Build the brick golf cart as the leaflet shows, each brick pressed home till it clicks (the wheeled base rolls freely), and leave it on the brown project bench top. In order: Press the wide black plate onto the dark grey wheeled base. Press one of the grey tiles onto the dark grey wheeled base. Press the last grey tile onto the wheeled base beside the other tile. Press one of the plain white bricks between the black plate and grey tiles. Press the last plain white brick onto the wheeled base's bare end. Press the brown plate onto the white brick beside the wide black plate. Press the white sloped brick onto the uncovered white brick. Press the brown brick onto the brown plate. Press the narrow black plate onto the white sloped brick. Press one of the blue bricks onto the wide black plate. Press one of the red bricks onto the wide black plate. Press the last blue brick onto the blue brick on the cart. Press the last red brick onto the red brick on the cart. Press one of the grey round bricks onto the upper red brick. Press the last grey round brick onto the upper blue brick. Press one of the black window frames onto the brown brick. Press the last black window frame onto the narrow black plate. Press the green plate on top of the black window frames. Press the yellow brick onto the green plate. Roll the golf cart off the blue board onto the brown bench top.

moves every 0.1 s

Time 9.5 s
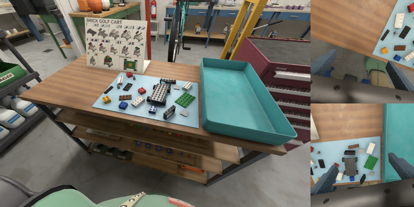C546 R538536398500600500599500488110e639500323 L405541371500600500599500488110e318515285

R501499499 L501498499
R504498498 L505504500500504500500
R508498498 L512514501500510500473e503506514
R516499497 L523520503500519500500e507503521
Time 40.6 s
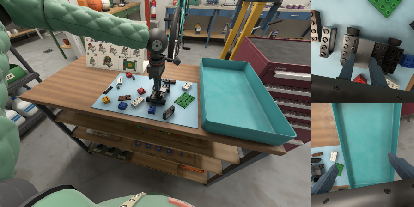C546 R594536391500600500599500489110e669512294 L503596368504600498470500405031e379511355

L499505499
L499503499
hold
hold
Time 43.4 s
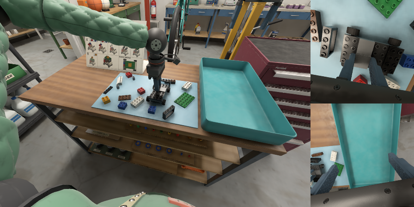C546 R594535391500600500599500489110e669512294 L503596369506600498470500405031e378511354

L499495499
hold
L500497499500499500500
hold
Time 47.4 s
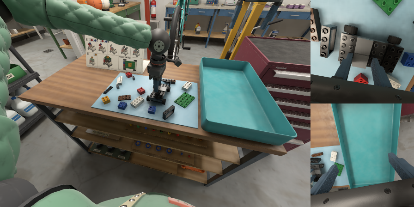C546 R594536391500600500599500489110e669511294 L503596369500600500469500405041e381508355

hold
L497496499
L496493500
L497493500
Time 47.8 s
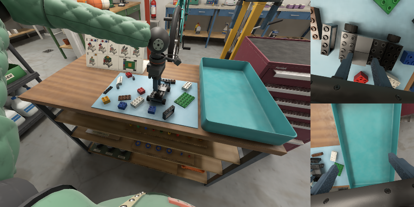C546 R594536391500600500599500488110e669512294 L502595369500600500469500405041e381508354

hold
L499498499
L499499499500500499472
hold
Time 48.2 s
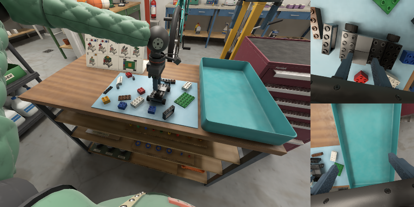C546 R594536391500600500599500488110e669512294 L502594369500600500469500405041e380508354

hold
hold
hold
hold
hold
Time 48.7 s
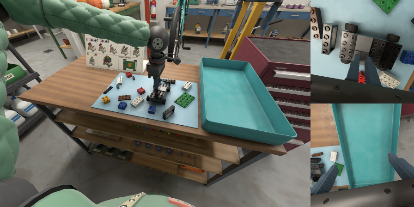C546 R594536391500600500599500489110e669512294 L502594369500600500469500405013e380508354

L499502499e505501503
L499506499
L499507499
L499509499
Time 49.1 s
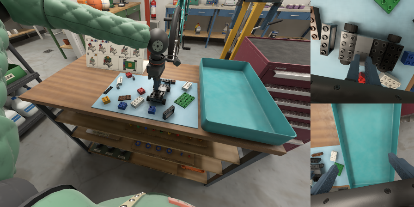C546 R594536391500600500599500488110e669512294 L502596369500600500469500405013e380508354

L499504499
L499500499
hold
hold
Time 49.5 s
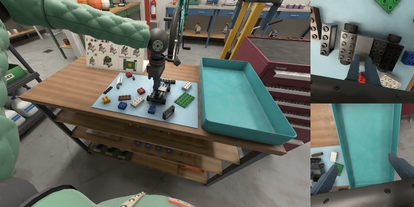C546 R594536391500600500599500488110e669512294 L502596369500600500469500405013e380508354

hold
hold
hold
hold
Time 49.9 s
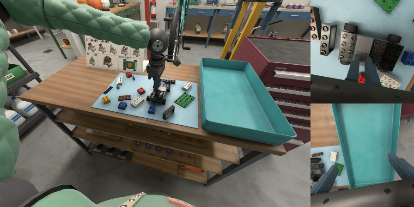C546 R594536391500600500599500489110e669512294 L502596369500600500469500405013e380508354

hold
hold
L499499499
L499494499
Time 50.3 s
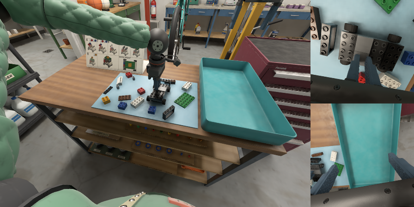C546 R594536391500600500599500488110e669512294 L502596369500600500469500405013e380508354

L498488498
L492487493500503500500
L483489487500507500540
L471491479500512500540e473502485
